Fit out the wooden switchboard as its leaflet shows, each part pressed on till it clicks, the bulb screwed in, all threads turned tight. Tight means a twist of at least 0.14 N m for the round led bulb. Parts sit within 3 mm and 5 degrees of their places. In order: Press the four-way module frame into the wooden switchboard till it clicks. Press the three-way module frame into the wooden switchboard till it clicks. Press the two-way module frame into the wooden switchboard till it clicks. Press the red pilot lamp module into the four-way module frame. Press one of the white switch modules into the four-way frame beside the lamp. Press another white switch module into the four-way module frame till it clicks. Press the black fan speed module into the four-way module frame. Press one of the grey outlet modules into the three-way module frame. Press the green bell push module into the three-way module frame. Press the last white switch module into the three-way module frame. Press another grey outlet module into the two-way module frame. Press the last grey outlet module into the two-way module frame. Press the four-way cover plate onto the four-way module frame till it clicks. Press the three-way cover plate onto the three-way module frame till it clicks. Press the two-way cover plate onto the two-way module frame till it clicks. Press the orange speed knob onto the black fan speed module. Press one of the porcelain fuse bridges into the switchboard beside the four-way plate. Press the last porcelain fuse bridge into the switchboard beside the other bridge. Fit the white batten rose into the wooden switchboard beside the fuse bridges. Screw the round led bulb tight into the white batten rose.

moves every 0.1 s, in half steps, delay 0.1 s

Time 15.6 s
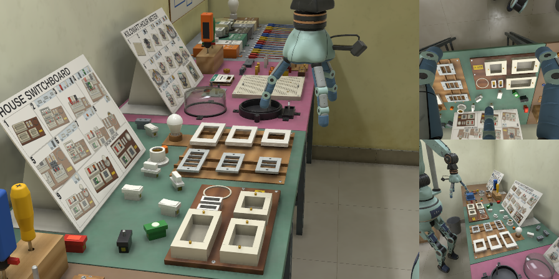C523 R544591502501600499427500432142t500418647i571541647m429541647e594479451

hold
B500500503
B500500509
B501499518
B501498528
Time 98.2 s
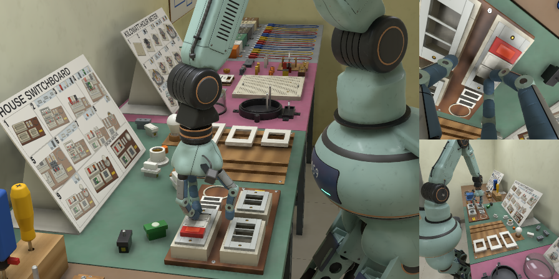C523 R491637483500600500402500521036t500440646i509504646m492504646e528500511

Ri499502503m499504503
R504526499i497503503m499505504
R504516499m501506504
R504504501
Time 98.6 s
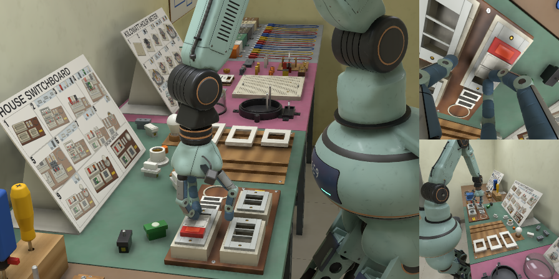C523 R491637482499600500402499521036t500440646i507504646m491503646e528501511

R502490502
R500480500i503500498m500500498
R500480500
R500492500i502499499m500497498
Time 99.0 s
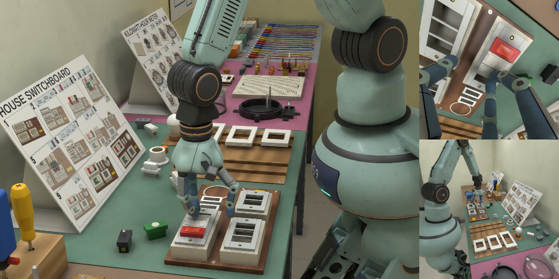C523 R492634482500600500402500521037t500440646i507506648m492507648e530499512

hold
hold
R485486497500496500500
R470472492500488500500
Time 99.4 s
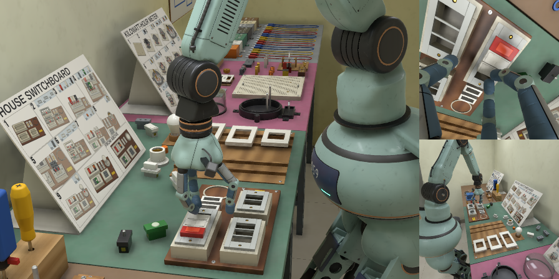C523 R492633482500600500402500521037t500440646i509505647m492505646e530498512

R455476488500462500500
R446490486500436500500
R446498484502424500500
R448500483502418502500
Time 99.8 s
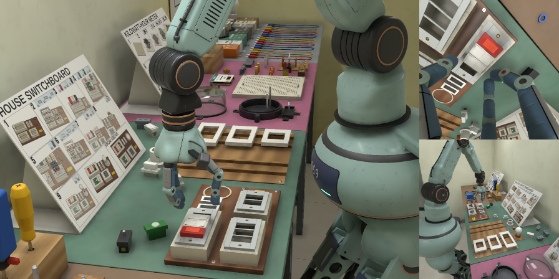C523 R483629480500600500400500494037t500440646i509505647m492505646e528500513

R453500487500418502500
R453500489500418500500
R453500489500420500500
R452502485500420502500
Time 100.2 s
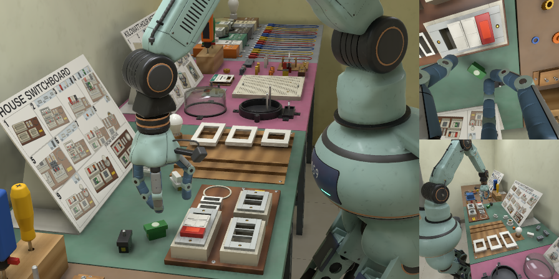C523 R472629477501600500422501437037t500440646i509505647m492505646e523505511

R452506485500420502500
R452510485500424500500
R453520487500434500500
R459528489500450502500
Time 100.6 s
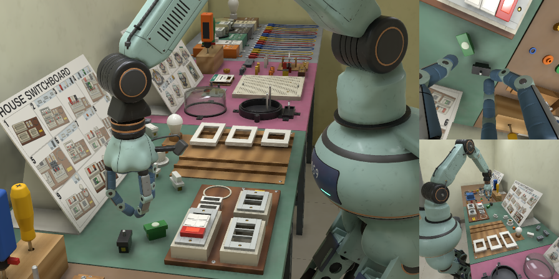C523 R461630473501600500471500404037t500440646i509505647m492505646e518511509

R474532493500472502500
R489532496
R496520501
hold
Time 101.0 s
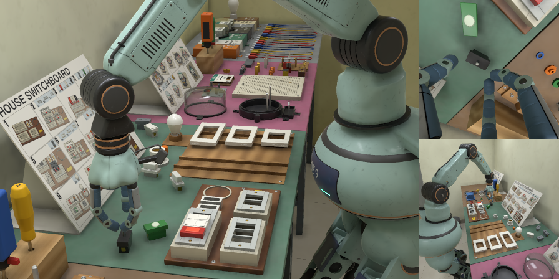C523 R455637471500600500495500400037t500440646i509505647m492505646e513519506

hold
hold
R501510496500498500500
R501522494
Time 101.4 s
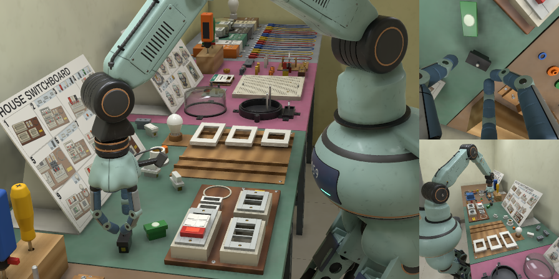C523 R455637472500600500494500400037t500440646i509505647m492505646e513519506

R501530494
R500530498
R500526500
R500520502
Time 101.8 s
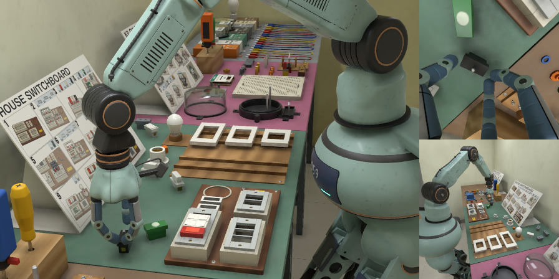C523 R455643471500600500495500400037t500440646i509505647m492505646e511522505

R498514502
R501508504
R500504502
hold
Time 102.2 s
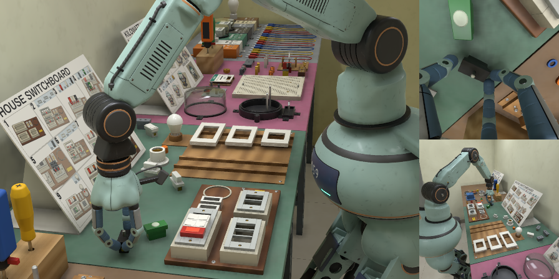C523 R455646471500600500495500400037t500440646i509505647m492505646e510524504

hold
hold
Rt500511500
hold
hold
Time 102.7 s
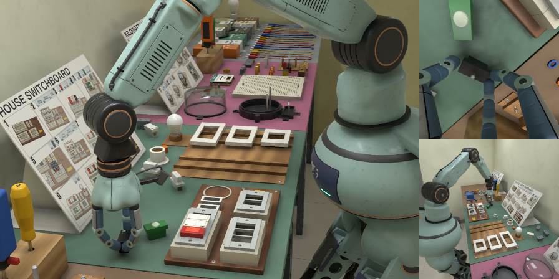C523 R455646471500600500495500400033t500446646i509505647m492505646e510524504

Rt500507500
Rt500509500i499499499m499499500
Rt500511500i499498499
Rt500512500i499496499m499497500
Ri499493499m499495500
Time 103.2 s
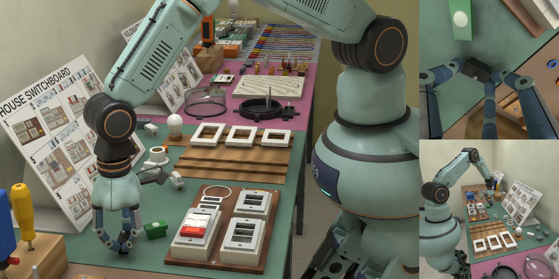C523 R455646471500600500495500400032t500451647i508507647m491507647e510524504

Rt500511499i499491499m500493500
hold
hold
hold
R500478502500504500500
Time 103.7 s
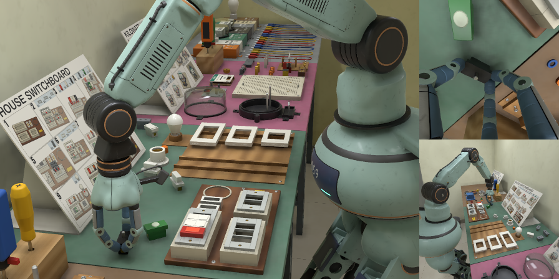C523 R455646471500600500495500400031t500451647i508507648m491507648e510524504

R503452504500512500500
R511434506498538500500
R520432510498562500500
R531440514500576500500
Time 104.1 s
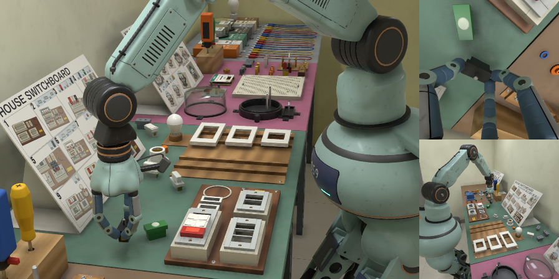C523 R456638472500600500482500402031t500451647i508507648m491507648e513518506

R541456521500580500500
R545472524500582500500
R548484525500582498500
R550492527500580498500
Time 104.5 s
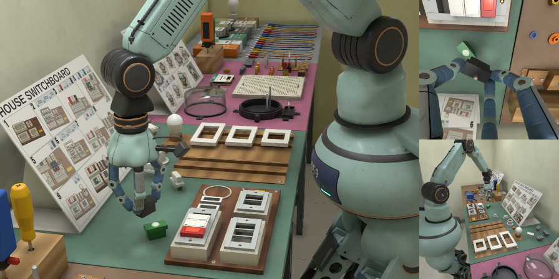C523 R464627476499600500430499428031t500451647i508507648m491507648e521507511

R554498528500580500500
R557500530500580500500
R557502530500576500500
R557506530500564498500
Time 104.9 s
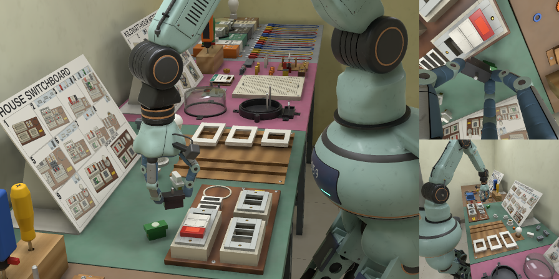C523 R476626483499600501402499481031t500451647i508507648m491507648e527500514

R552512527500550498500
R534520518500528500500
R518526509
R507518503
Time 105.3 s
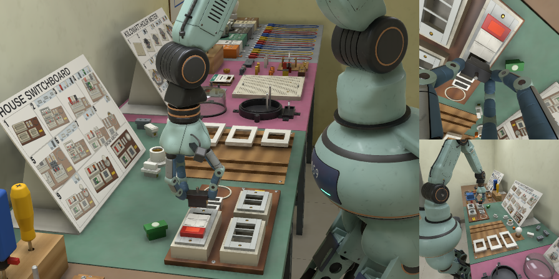C523 R486629488499600501402499519031t500451647i508507648m491507648e531497516

hold
hold
hold
R498504498504500499500
R498510498506500501500
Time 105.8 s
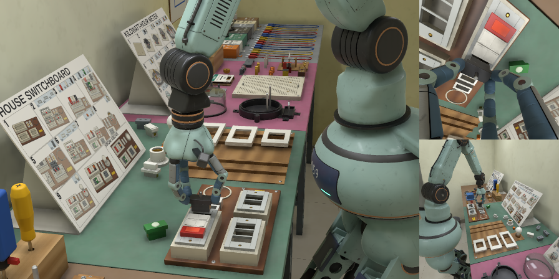C523 R487631489499600501402499519031t500451647i508507648m491507648e530497516

R500514498
R502514500502498502500
R502512500
R500508500500500500500
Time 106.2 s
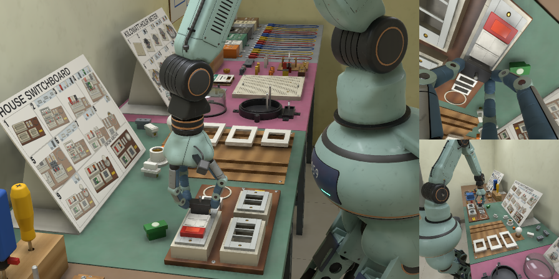C523 R487634489498600505402498518031t500451647i508507648m491507648e528499514

R500506500
R500508502
R500514500
R500518500
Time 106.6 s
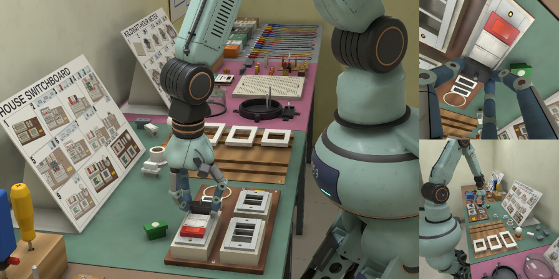C523 R487635489498600505402498518031t500451647i508507648m491506648e528500513

R498512500
R498510500
hold
hold
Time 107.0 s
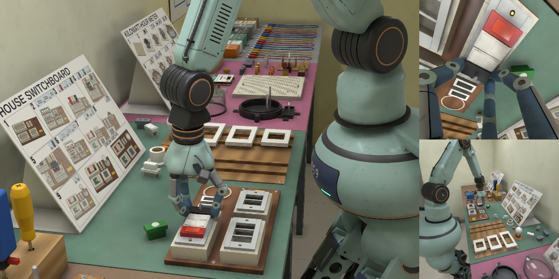C523 R487638489499600505402498518031t500451647i508507648m491506648e526502512

Rt500500499i501498499m501498498
R500500500t500500498i501497497m502497496
Rt500489499i502496496m501497496
Rt500478498i502494496m501496495
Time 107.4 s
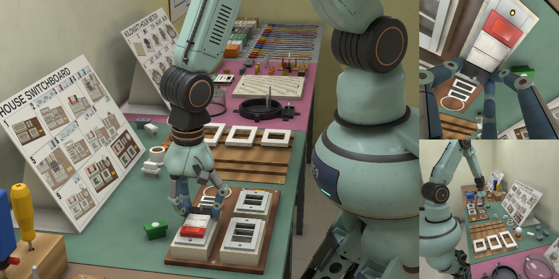C523 R487639489498600505402498518032t500448646i508506646m491506646e526502512

Rt500478498i502494498m501496497
Rt500494500i502494500m501497500
Rt500506502i500494503m501497503
Rt500509502i497493501m505497502
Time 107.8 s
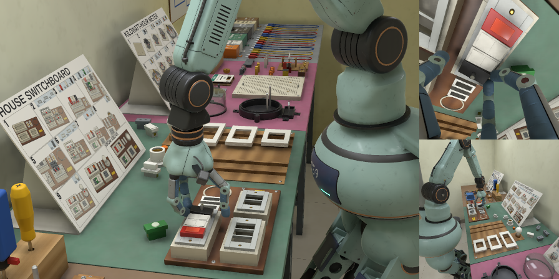C523 R487639489498600505402498518044t500430646i509504645m491504645e526502512

Rt500506501i496493501m505498502
Ri498495501m504500501
Ri500497500m502501500
Ri501498498m500501497
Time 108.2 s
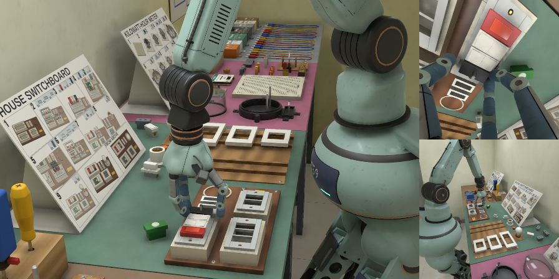C523 R486638489498600504402497518037t500437647i507504649m493505649e526502512

Ri506500498m494504499
Ri509502499m490505500
Ri509501499m493502499
Ri507500499m501498499
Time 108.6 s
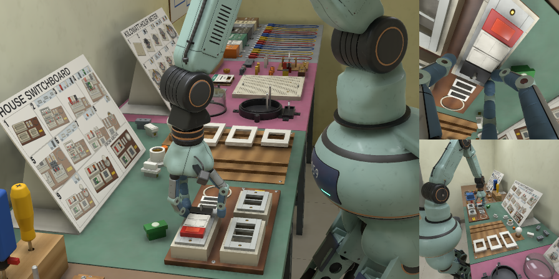C523 R487639489498600505402498518045t500438647i511507646m487509648e526502512

R496500501i501497499m505497499
R490498502i495495500m505497500
R492492502i490495500
R498484500t500501500i494499501m502499500
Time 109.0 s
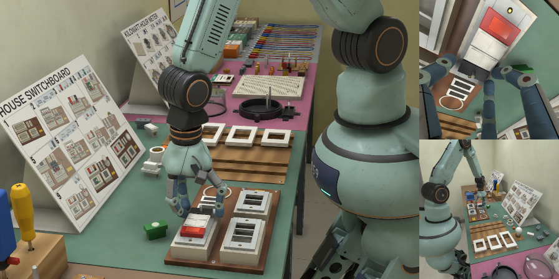C523 R486638489499600505402498518042t500438647i512504646m490506647e525502512

R500482500t500502500i498501501
R502482500
R504486499i501501500
R510492498498502498500
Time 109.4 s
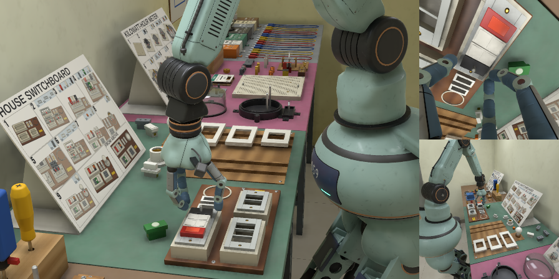C523 R486634489498600504402498518037t500439647i508504647m491505647e527500514

R518498499495504497500
R522502500494504499500i500501500
R518506499496502499500t500501500
R512510498498502498500
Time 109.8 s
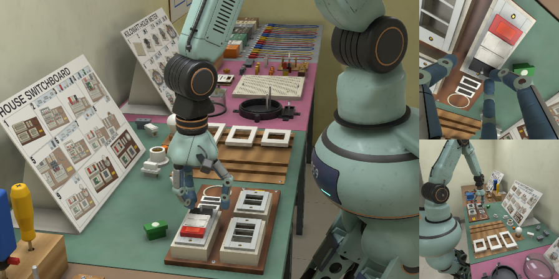C523 R490634489499600501402499520038t500439647i508505647m491505647e529498515

R506512499
R502514500
R500516500
R500520500
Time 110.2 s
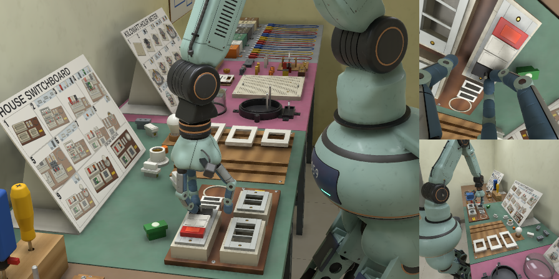C523 R491636488500600500402500521037t500440647i508505646m491505646e528499514

R502526500i501501501
R502528500m501503502
R504528499i502504503m501505503
R504526499i502505504m502506504
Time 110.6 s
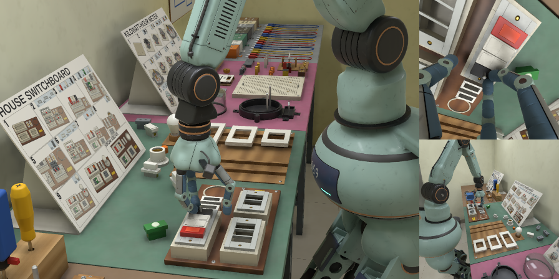C523 R490637488499600500402499521036t500440647i508503645m491503645e527500514

R504516499i502507504m504507503
R502504500
R500490500
R498478498i499499499m497499499
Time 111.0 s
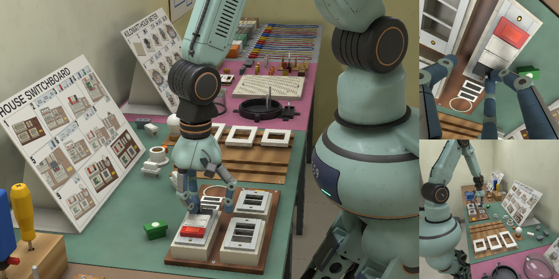C523 R491636488500600501402500521038t500440647i509507648m494507648e528499514

R500480500i499495497
Ri499496498m497497499
R500500500
hold
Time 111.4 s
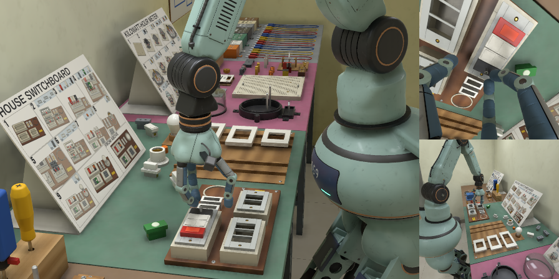C523 R491633488500600500402500521037t500440647i508505646m491505647e530497515

R498498502m501500500
R493486516
R482474534
R465478564
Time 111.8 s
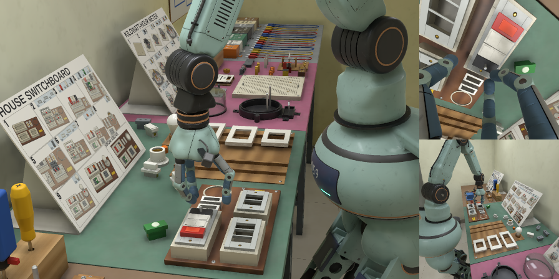C523 R490631491500600501402500521037t500440647i509505646m492505647e530497516

R450490589
R443496605500498500500
R445498608
R448500614
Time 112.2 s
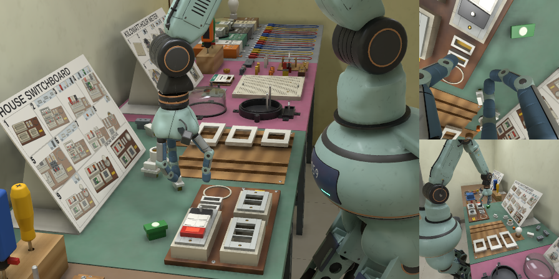C523 R479629510500600499402500520037t500440647i509505646m492505647e528496525

R454502613
R459502616
R461500617
R463500617502498502500
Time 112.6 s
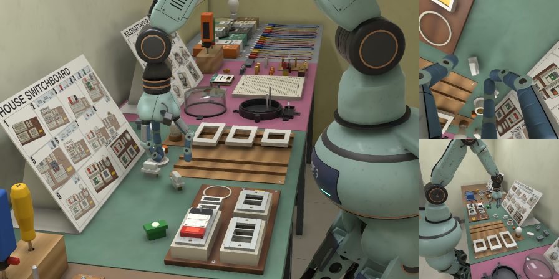C523 R468629535500600499402501520037t500440647i509505646m492505647e523498536

R465500617
R467500616
R469500616502498500500
R470500618
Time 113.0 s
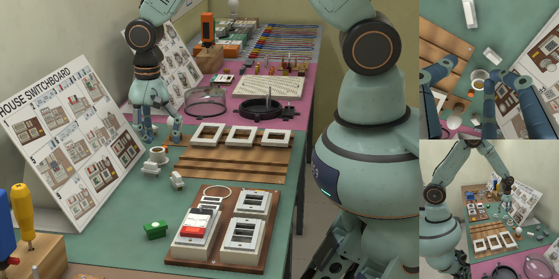C523 R460629560500600499402500519037t500440647i509505646m492505647e519501548

R470500618
R470500620
R470500618
R470502618502498500500
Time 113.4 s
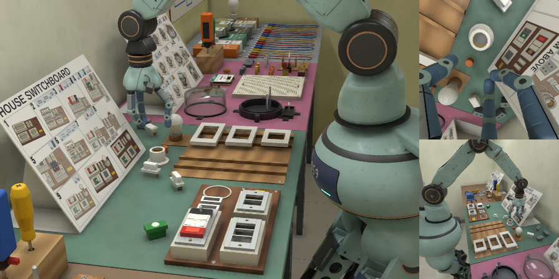C523 R453629586500600499402500518037t500440647i509505646m492505647e515508560

R470502618
R469500616
R469500616502500502500
R471506614
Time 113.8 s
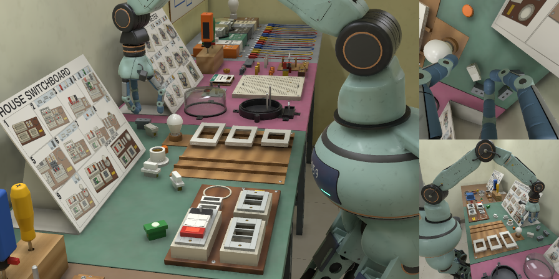C523 R446629612501600499402501517037t500440647i509505646m492505647e510518574

R472514609
R476532588
R483546562
R490546532
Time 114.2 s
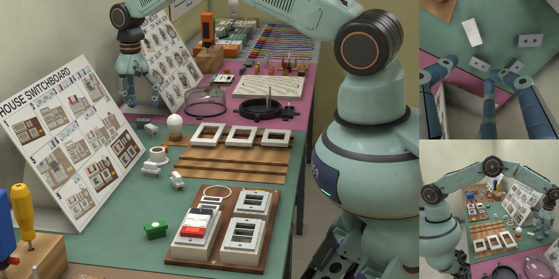C523 R441634633501600499402501517037t500440647i509505646m492505647e507535587

R494538513
R498520502
hold
hold
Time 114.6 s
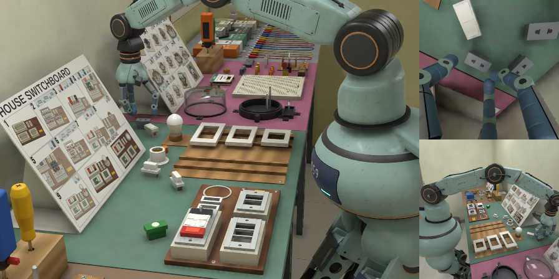C523 R440640636500600500402500517037t500440647i509505646m492505647e505544590

hold
R495506497
R493514495502498500500
R495520495
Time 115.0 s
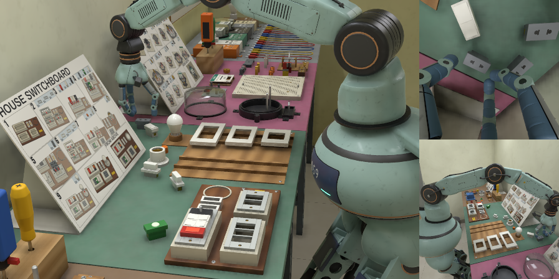C523 R439641635500600500401500517037t500440647i509505646m492505647e505544590

R498522498500500500500
R500518500
R502514500
R502508500
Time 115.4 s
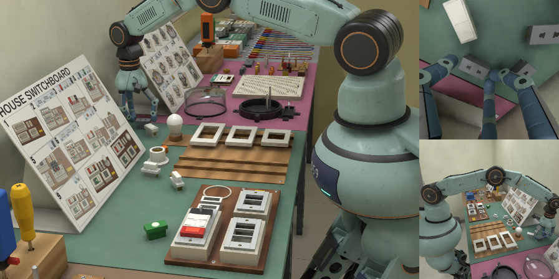C523 R439645635500600500401500517037t500440647i509505646m492505647e504547590

R502506500
R502504500
hold
hold
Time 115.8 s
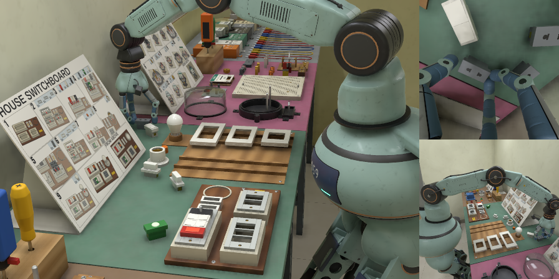C523 R439647635500600500401500517037t500440647i509505646m492505647e504547590

hold
Rt500511499
hold
Rt500508500
Rt500507500
Rt500509500m499498500
